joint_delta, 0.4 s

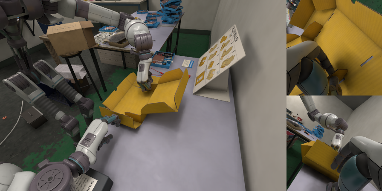R joints 69 62 -60 96 147 -55 -94, 633 -205 65, 4 61 -79, 5 79 61, 36, tips 21 30 153, 30 86 155, 6 86 154. L joints 81 48 -66 110 66 -63 -44, 689 134 34, 36 21 -91, 1 97 23, 0, tips 29 -47 131, 27 -67 136, 9 -56 78. Torso joints 429. Base. Camera 878 -413 533, -29 66 -70, 93 36 -5

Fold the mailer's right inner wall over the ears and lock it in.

R476455539504490511517501t500500500i500500500m500500500 L500494493491494495498500t498481490i504521486m500500500 B500500500
